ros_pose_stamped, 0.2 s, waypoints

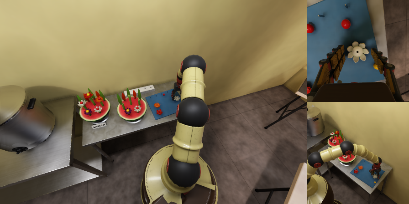R 500 -492 42, 0 0 -100, -51 -86 0, 70. Camera 37 140 983, 47 -36 -81, -60 -80 0
pose: {position: {x: 0.5000, y: -0.4919, z: 0.0416}, orientation: {x: 0.964, y: -0.266, z: 0.001, w: 0.002}}
gripper: {position: 0.0702}

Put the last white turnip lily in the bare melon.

pose: {position: {x: 0.4999, y: -0.4919, z: 0.0376}, orientation: {x: 0.964, y: -0.266, z: 0.002, w: 0.002}}
